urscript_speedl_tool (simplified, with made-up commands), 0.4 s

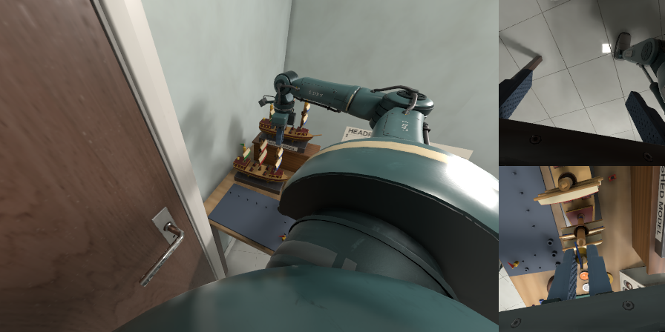R 119 357 560, 2 100 -1, 41 0 91, 13. L -315 545 -375, 0 100 -2, 66 1 75, 110. Base. Head -49 41. Camera 621, 0 66 75, 100 0 0

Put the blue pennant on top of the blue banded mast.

right: speedl(in_tool([-0.001, -0.001, 0.004, 0.00, 0.01, 0.00]), a=5)
right: rq_move(232)
left: speedl(in_tool([0.000, 0.000, 0.000, 0.00, 0.00, 0.00]), a=5)
left: rq_move(0)
set_base([0.000, 0.000, 0.000])
set_head([0.00, 0.00])
